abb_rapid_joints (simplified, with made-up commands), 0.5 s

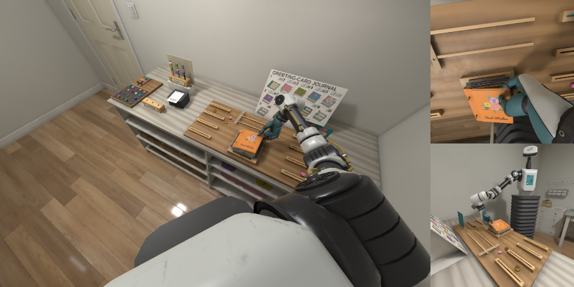R joints 15 49 72 72 -98 92, 398 -457 113, 13 88 -46, -17 -43 -88, 0, tips 19 55 117, 24 69 126, 6 68 127, -10 40 66, -21 39 60. Torso joints 441. Base. Head -25 55. Camera 57 -37 733, 52 -24 -82, -42 -91 0
MoveAbsJ [15.2,48.6,72.1,72.0,-98.4,91.8], v10, fine, tool0;
g_MoveTo 0.0;
Set_thumb [18.6,55.3,116.5];
Set_index [23.9,69.1,126.5];
Set_middle [6.4,68.3,126.6];
Set_ring [-9.8,40.4,66.0];
Set_little [-21.4,39.2,59.7];
Set_torso [441.2];
Set_base [0.0,0.0,0.0];
Set_head [-25.1,55.0];

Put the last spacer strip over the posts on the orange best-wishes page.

g_MoveTo 17.5;
Set_thumb [16.4,35.4,121.3];
Set_index [23.8,67.4,126.3];
Set_middle [6.3,66.8,126.4];
Set_ring [-9.9,40.6,65.8];
Set_little [-20.7,39.2,59.2];
Set_base [0.0,0.3,0.0];
